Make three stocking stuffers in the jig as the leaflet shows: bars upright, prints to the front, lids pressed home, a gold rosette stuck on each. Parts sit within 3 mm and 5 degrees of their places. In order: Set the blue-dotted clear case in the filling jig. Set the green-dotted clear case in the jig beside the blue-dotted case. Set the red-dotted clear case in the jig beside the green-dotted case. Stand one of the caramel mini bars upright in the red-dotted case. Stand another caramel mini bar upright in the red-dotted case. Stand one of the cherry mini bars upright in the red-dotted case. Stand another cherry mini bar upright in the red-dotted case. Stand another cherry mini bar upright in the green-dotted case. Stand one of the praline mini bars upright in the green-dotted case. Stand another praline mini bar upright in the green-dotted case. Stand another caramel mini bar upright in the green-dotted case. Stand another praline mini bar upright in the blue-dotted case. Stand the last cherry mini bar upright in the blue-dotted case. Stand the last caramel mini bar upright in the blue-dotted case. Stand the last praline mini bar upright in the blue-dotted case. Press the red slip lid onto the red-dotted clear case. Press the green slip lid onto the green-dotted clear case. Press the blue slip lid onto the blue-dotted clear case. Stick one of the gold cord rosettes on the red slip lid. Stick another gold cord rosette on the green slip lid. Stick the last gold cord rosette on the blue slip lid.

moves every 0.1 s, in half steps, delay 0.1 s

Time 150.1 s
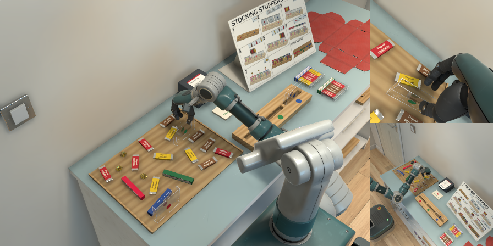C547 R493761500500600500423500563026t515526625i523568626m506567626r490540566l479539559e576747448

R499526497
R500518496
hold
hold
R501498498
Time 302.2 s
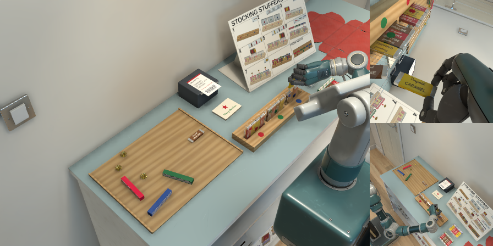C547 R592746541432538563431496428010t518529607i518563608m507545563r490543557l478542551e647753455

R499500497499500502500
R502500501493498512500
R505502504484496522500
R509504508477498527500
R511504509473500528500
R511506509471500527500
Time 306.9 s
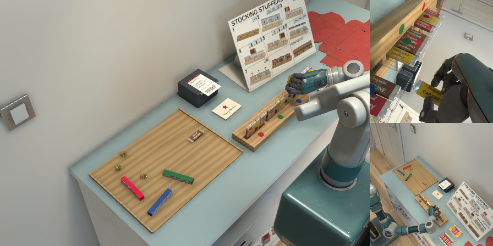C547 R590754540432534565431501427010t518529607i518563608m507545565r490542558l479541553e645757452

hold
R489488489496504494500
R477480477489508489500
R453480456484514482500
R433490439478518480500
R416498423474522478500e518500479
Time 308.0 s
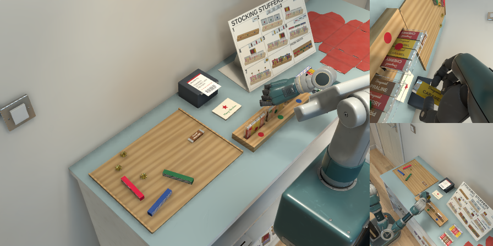C547 R564754516461569561416501446010t518529607i518563608m507545565r490542558l478541552e650756450

R405510416457512479500t500506496i502492496r500501499l500500499e447484569
R406510419455510479500r500500499e428488572
R411512423451506477500e411494566
R416514427447504475500t500506497e396500556
R424516433444502474500i501491496e392504543
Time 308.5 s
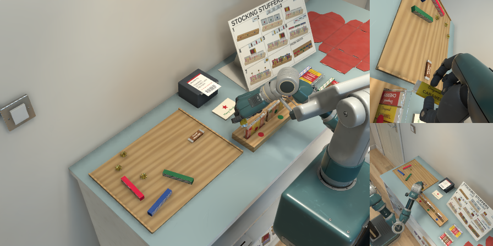C547 R542757495483592535411500455009t518530606i518563608m507545563r490543556l478542551e635752466

R436520442440500472500e395508527
R450530455438500471500t500505497i501492496m500500499
R463544465440500472500t500502498i500495497
R475570476453500478500i500496498m500500501l501500501
R487588486470500485500i501495498r500500501
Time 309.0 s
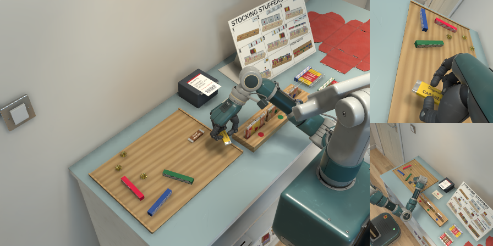C547 R527765480507599485410500456009t518530607i518563608m507545563r490543556l478542551e610754473

R495586491483500493500t499503498i501494497
R500564496493500497500i501493497
R499534497t500504498m500500499r500500499l500500499
Rt500502499i501495498
Rm499500500l500500501
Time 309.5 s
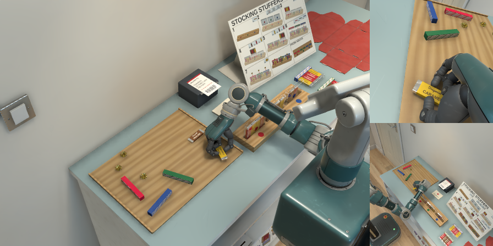C547 R526782478515594469411500455009t518530606i518563608m507545564r490543557l478542552e607758469

Rm500500501r500500501
hold
R501502498m500500501
R501508498
R501510498
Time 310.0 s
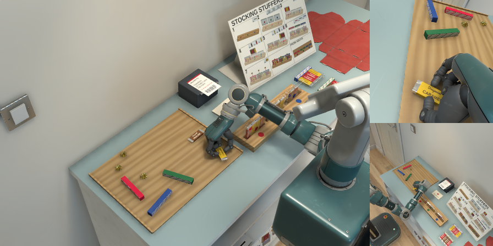C547 R526782478515594469410500455009t518529607i518563608m507545564r490543557l478541552e607758469

R499508497
R499504497
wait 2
Rt500501499i500498499
Rt499500500i500499500
Rt500499500i500501500
Rt500498500i500502500
Rt500497500i500503500
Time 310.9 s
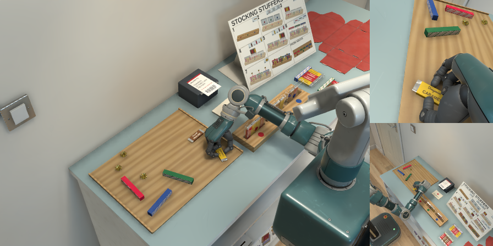C547 R526784478515594469410500455010t518529607i518563608m506545564r490543557l478541552e608758468

Rt500497500i500503500
Rt499497500i499504500m500499504r500500502l500500502
Rm500500506r500500503l500500503
Rm500500506r500498506l501498505
Rm500500505r500499504l500499503
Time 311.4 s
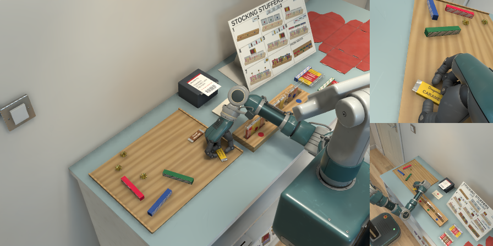C547 R526784478515594469410500455016t517525607i517568608m506544568r490543559l478541554e608758468

R499498502500502500500m500499504
R496498509500504500500r500500502l500500502
R492500518500508500500
R489500526500510500500
R491500527500512500500r500499501l501499501
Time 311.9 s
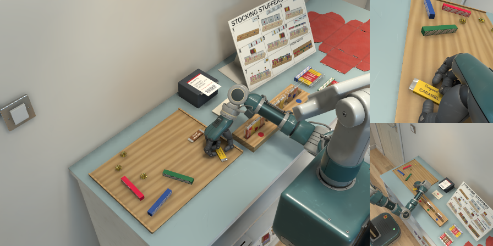C547 R525784480514594469409500458017t517524607i517569608m506543574r490541564l478540559e607758469

R490498524500510500500
R494502515500506500500r500499501
R496506505
hold
hold
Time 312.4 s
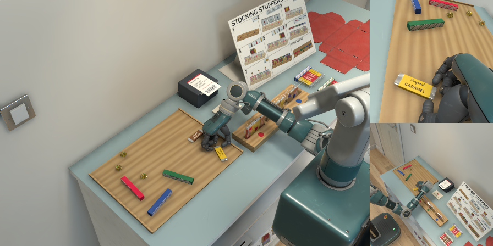C547 R523785485512594467407499464017t517524607i517569608m506543574r490540566l479539560e605757470

R501502498
hold
R501500498
Rt500503500i501497500
Rt500505500i501495500
Ri501495500
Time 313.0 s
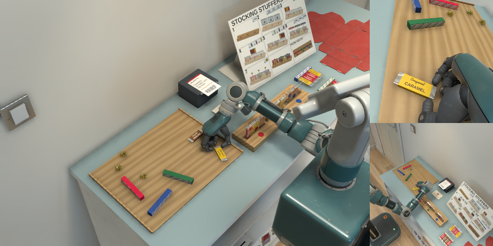C547 R523785485512594468407500464014t518526607i517567608m506543574r490540566l479539560e605757470

Ri500495500
Rt499500500i500499500
Rt499500498i500497498r500500499l500500499
Rt500504498i501495497m500500497r500500497l500500498
Rt500506497i501493496l501500497
R500496496t501503499i501496499m500500497r500500497
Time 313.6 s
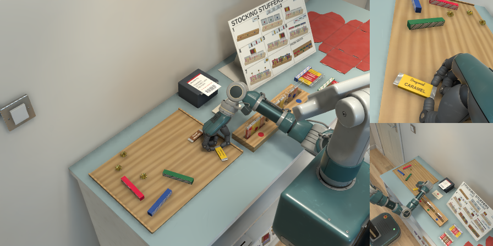C547 R523785485512594467407500464010t517528606i518563607m506543573r490540565l479539559e605757470

R500476496m500500497r500500497l501500497
R501452498t500502499m500500497
R502420501502502501500m500500497r500500497l500500498
R506398502504502502500m500500497r499501498l500501498
R519382510511500505500
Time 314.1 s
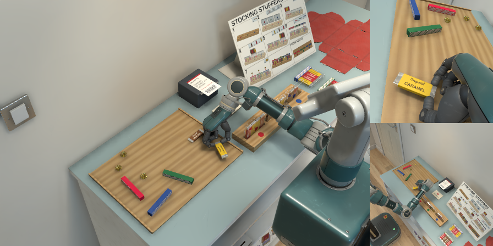C547 R523777485512594468407499464009t518529606i518564608m506543568r491540560l479539555e605755472

R537386525521500507500e535448541
R563412542534500512500t500502499m500501499r500501499l500501499e572446535
R583442555545498517500t500503499i501494498m500501498r500501498
R595464562550498519500t500502499l500501499
R596472565554498521500t500503498m500501498r500501498l500501499
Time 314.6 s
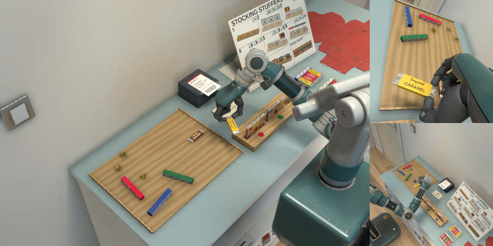C547 R534754495503599490407499464009t518529606i518563608m506544565r490541558l479541553e617744479

R594478564553494523500t500504498i501493497l500501499e611486465
R593482563552490522500t500505497i501493496r500501499e598498453
R594484566549486523500t500506497i501492496l500500499e579514442
R594484566548482525500
R595488567547480529500
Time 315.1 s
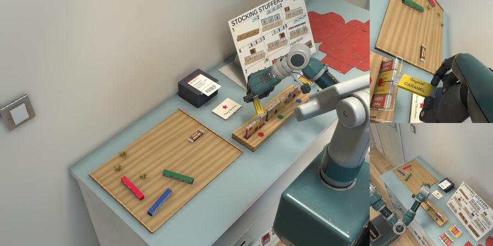C547 R555748512485594530409498460010t518529606i518563608m506545563r490542556l478542552e643742470

R595490567546478530500
R597492568546476530500r500501499
R594494566543474531500
R587498561541476531500
R576504552537478531500
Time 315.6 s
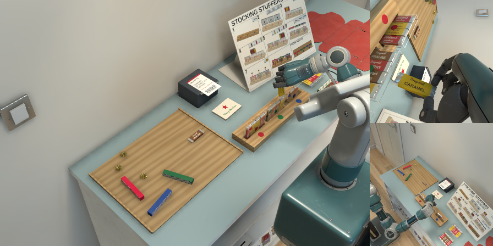C547 R580744532451565559420495440010t518529606i518563608m506545563r490543556l478542551e648752457

R554512536530482526500
R530516521522486520500
R510514507513494510500
R500504500505498504500t500504498i501494497m500500499
R499500497t499501499i500496498
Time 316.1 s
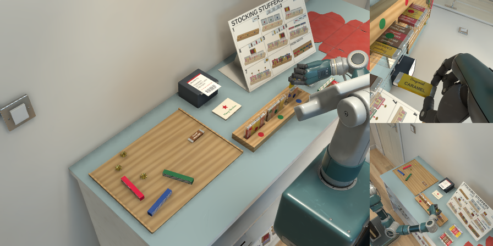C547 R592746541432538563430496428010t518529606i518563608m506545563r490543556l478542551e644755456

Rm500499501r500499501l501500501
Rr500499502
Rm500499502l501499501
R500500496
R498506495502498501500
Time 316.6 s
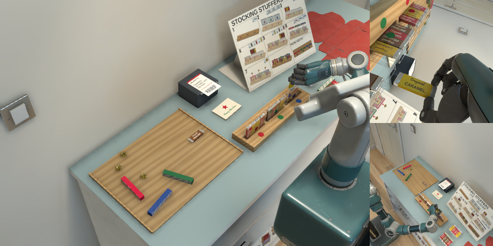C547 R592746541432538563430495428009t518529606i518563608m506544564r490542557l479542552e644755456

R497514497504496502500
R497516497504496502500
R495514496
R495510491
R493508491
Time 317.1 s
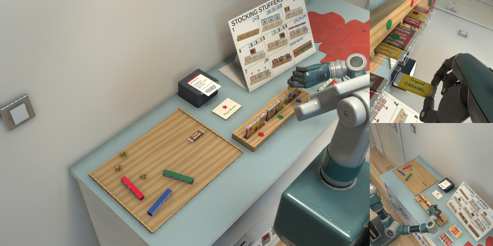C547 R591749541431536562432496427009t518529606i518563608m506544565r490542557l479541552e643756455

R497512492
R498524495
R500542496501500498500
R499552497503500497500
R499548497504500495500
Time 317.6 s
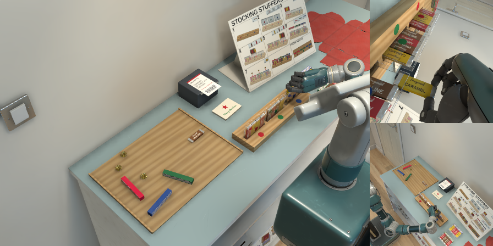C547 R590755540431536563432497427009t517529606i518563608m506544565r490542557l479541552e642759453

R500536496504500495500
R502520496
hold
hold
hold
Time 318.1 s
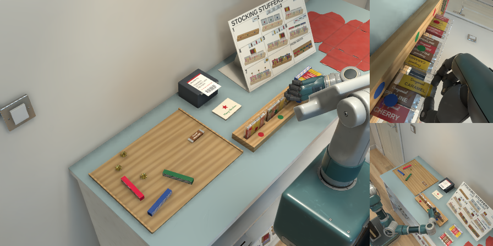C547 R591763540432537563432500427009t517529606i518563608m506544565r490542557l479541552e641760451

Ri500498499
Rt499500500i500499500
Rt500499500i500501500
Rt500498500i500502500
Rt500497500i500502499
Rt500496501i500503500
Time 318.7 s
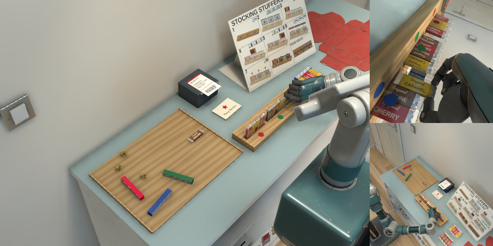C547 R591763540432537563432500427011t517528607i517565608m506544565r490542557l479541552e641760451

Rt500497500i500504500m500500502r500499502l500499501
Rm500499505r500498503l500499504
Rt500500499m500500506r500497504l500499503
Rm500500506r500498503
R499486497498500499500m500500505r500500502l500500502
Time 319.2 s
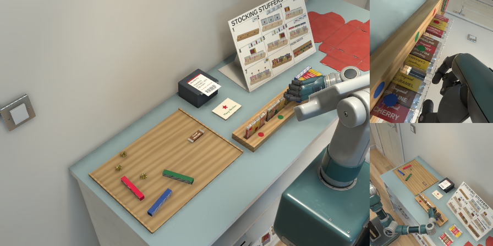C547 R591763540432537563432500427017t517524606i517569608m506543569r490540561l478540555e641760451

R497466497495500496500r500500502
R492452494488504486500r500500502
R481456490475510472500r500500502l500500502
R467472486464518463500
R454492480456524460500r500500502
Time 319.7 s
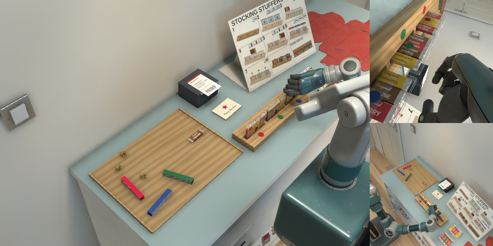C547 R589756539438549561430500429017t517524606i517569608m506543574r490539564l478540557e644756454

R443506476454530461500r500501502l501499502
R431512473452536464500
R422512469453542471500
R415512466456546477500
R409510463458548482500
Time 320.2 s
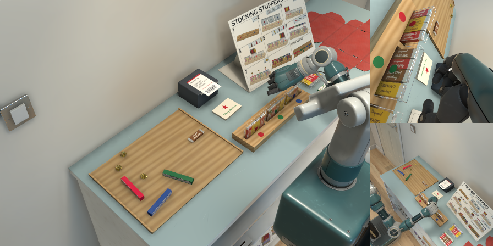C547 R575758534475585546413501450017t517525606i517569608m506543574r491540566l479539560e646746464

R405510462460550487500
R404510461462550492500
R400510459462552497500
R398508459463552500500
R398510459464552502500
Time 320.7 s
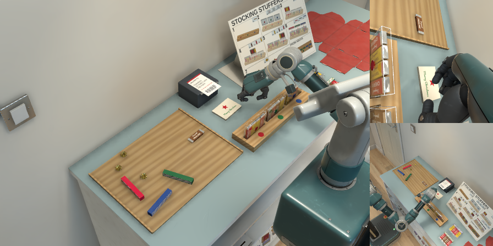C547 R553762524500598518400501490017t517525606i517569608m506543574r491540566l479539560e633746473

R398510459467552506500e416536499
R396510458468552508500
R397514456469554511500
R399520457470554513500
R406532460474552515500
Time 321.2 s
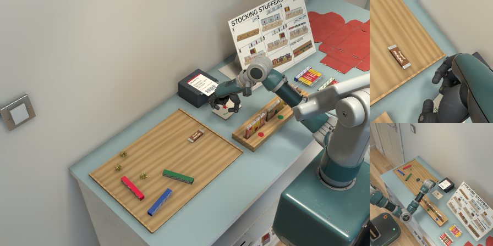C547 R527765513497599488406501535017t517525606i517570608m506543574r491540566l479539560e612754472

R419542465478548517500
R444554474483538514500
R473556486489524511500
R493544495496512505500
R501522498499506502500
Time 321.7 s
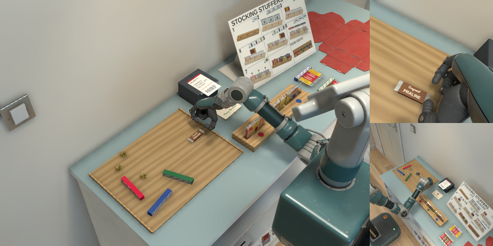C547 R508776505479594474424501565017t517525606i517570608m506543574r491540566l479539560e602764462

hold
hold
R499508497
R499518497
R500526496
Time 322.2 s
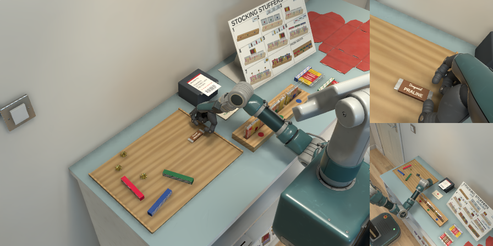C547 R508779505477594474426500567017t517525606i517570608m506543574r491540566l479539560e603765461

R500526496499500502500
R499522497
R501514498
hold
hold
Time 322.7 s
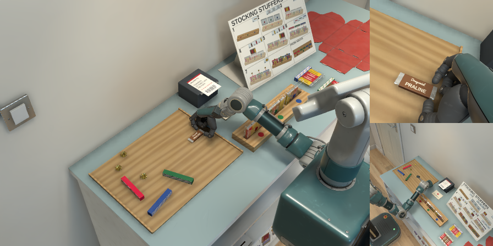C547 R508785505476594474426500567017t517525606i517570608m506543574r491540566l479539560e603766459

Ri499499500
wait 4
R501502498
hold
Ri500501500
hold
hold
Rt500505500i500496500
hold
Ri501495500
Ri501495500
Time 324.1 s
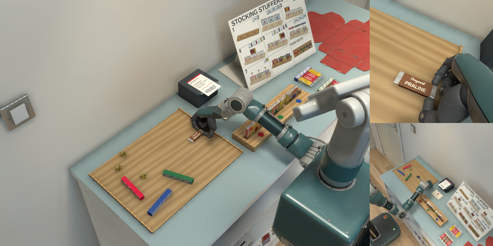C547 R508786505476594474426500567011t518528606i517566607m506543574r491540566l479539560e603766459

R500500496t499499500i500500501
Rt499500499i500498499m500500499r500500499l500501499
Rt500504499i501496498m500500497r500500497l500500497
Rt500506498i501494497
R499488497m500500497r500500497l501500497
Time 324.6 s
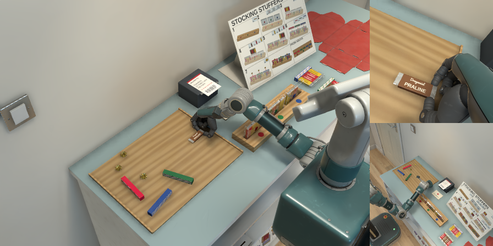C547 R509786505476594474426500567009t518529606i518563607m506543572r491540565l479539558e604767458

R499468497503498499500t501507498i501492497m500500497r499500497l501501497
R500436500503496499500t501505499i501494499m500500497
R503410499503492497500t500502499i500496499m500500497r500500497l500500498
R512388503504488495500t500503499m500500497l500500498
R528380510508480492500t500502499m500500497r500501497
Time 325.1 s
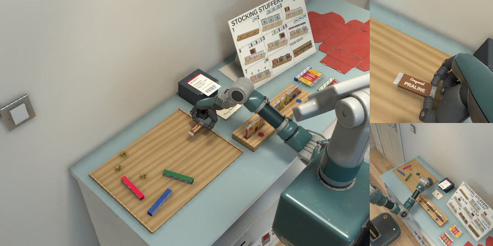C547 R509775505478594475424500565009t518529606i518563608m506543568r490540561l479540555e602763463

R550388521512470488500t500503499i501495498m500501498l500501499
R571408532517462486500t500504498i501495497m500501498l500501499e520440556
R588432540522456485500t500505498i501494497m500501498r500501498l500501499
R599456544523452486500i501493497l500501499
R604476547524450489500i501494497l500501499
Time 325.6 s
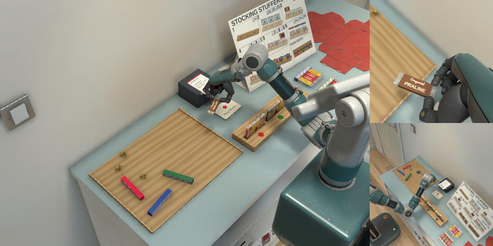C547 R525750513495599485408501539009t518530606i518564608m506545564r490541557l478541552e605750476

R604486547526452489500t500502498i501496498r499501499
R605494545527452492500r499501500
R605496545529452493500t500502499m500500501
R605496545530452495500r500500501l501499501e568478494
R603494544533452499500
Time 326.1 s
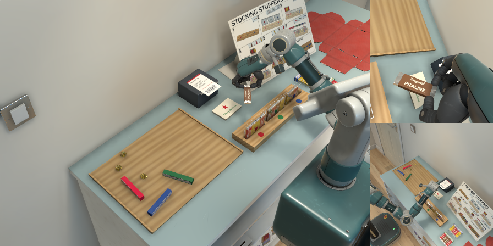C547 R552747527504600509400504499009t518530606i518564608m506545564r490542557l478542552e624741480

R601494543534452502500
R599494542535452504500
R597496542535452509500
R596496541538454514500
R594496540540456517500m500500501
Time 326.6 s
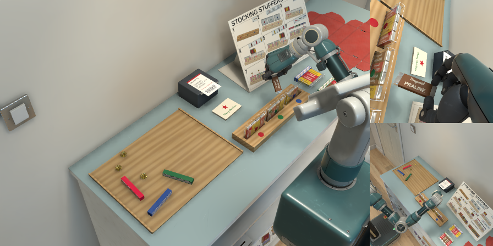C547 R574746538492593535407505464009t518530606i518564608m506545564r490542558l479541552e640737475

R588496538541458522500t500503499i501495498m500500501
R582496533543460527500t500504498i501494497m500500499r500501499l500501499
R573496529544464534500t500505498i501493497
R561498524543472538500
R549500519540478539500t500507497i501492496m500500499r500500499
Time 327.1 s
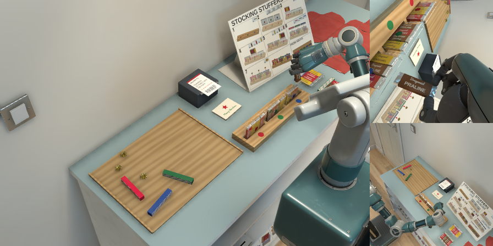C547 R597744550453566558425505434009t518530606i518564608m506545564r490543557l478542552e646741469

R534508512535484535500
R519518506526490526500
R508520501514496517500t500506498i501493497
R503510499508500508500t500503498i501495498l500500499
R501500498t500502499i501496499l501500500
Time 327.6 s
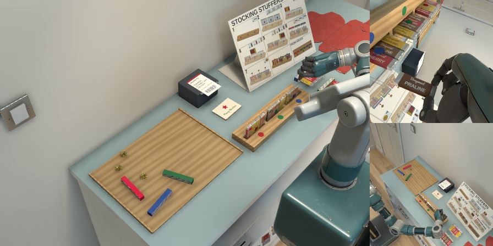C547 R602746553434539564431503427009t518530606i518564608m506545563r490543556l478542551e642748465

Rm500500501r500500501l500500501
hold
Ri500496498m500500502l500499501
hold
hold
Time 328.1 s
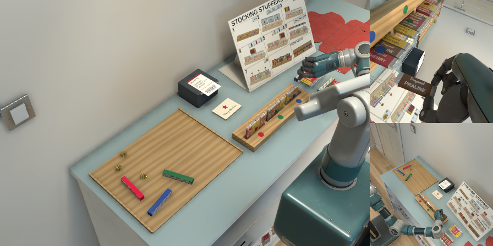C547 R602746553434538565431503428009t518530606i518564608m506545565r490543557l478541552e642749465

R500496496
hold
hold
hold
R500504496502498501500
R502510496504498502500
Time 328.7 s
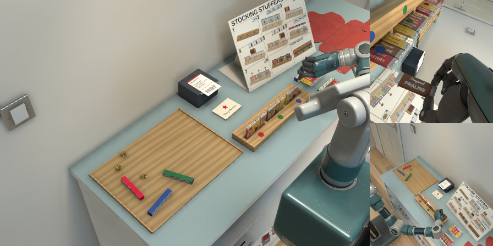C547 R602746553434538565431504428009t518530606i518564608m506545565r490543557l478541552e642749465

R502514496
R503512499
R504510502
R505508504
R504512502
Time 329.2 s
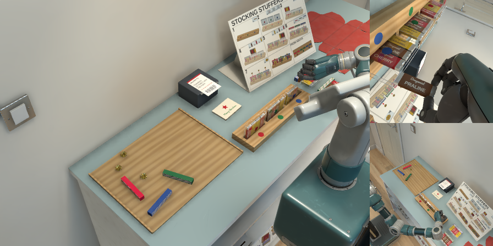C547 R603750554433537565432504427009t518530606i518564608m506545565r490543557l478541552e642749465

R503522499
R500540496
R500554496497500501500
R500550496497500503500
R499536497496500505500
